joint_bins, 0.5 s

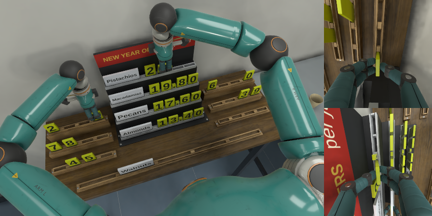R joints 131 41 -72 74 -87 99 65, 591 -29 251, 24 -4 -97, -97 3 -24, 3, tips 0 -10 145, 12 9 147, -12 10 147. L joints 114 71 -81 87 -79 88 40, 572 266 106, 0 0 -100, 100 -2 0, 7, tips 0 12 146, 12 -13 146, -12 -11 147. Torso joints 388. Base. Camera 56 124 803, 54 -14 -83, -31 -95 -4

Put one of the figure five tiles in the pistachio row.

126 140 118 166 100 103 152 0 128 127 128 128 128 128 128 127 127 127 127 128 127 128 127 128 0 128 118 123 128 135 125 128 136 124 128 128 128 128
